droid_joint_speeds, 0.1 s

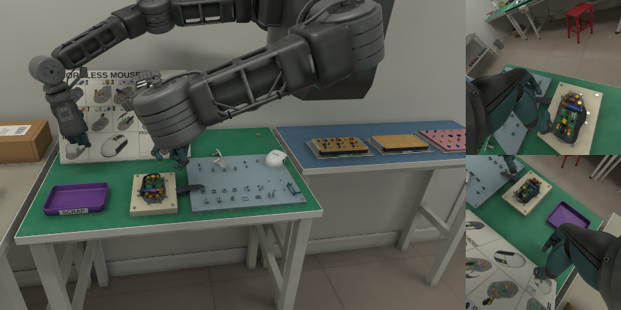R joints 85 17 -113 53 109 -78 -63, 587 -187 109, -11 -59 -80, -20 80 -56, 25, tips 15 18 124, 15 74 125, 6 43 74, -10 40 66. L joints 68 6 -98 90 86 -103 -130, 350 -23 88, 17 -4 -98, 75 -64 16, 26, tips 16 -17 108, 17 -72 108, 6 -44 74, -10 -40 66. Torso joints 422. Base. Camera 355 782 587, -20 -84 -50, -98 20 5

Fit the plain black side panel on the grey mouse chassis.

[-0.05, 0.08, 0.20, -0.09, 0.02, 0.40, 0.78, 0.86, 0.000, 0.027, 0.000, 0.000, -0.030, 0.000, 0.000, 0.000, 0.000, 0.000, 0.000, 0.000, -0.07, -0.06, -0.22, 0.31, -0.14, -0.08, -0.32, 0.82, -0.005, 0.024, 0.004, 0.000, 0.000, 0.000, 0.000, 0.000, 0.000, 0.000, 0.000, 0.000, 0.000, 0.000, 0.000, 0.00]
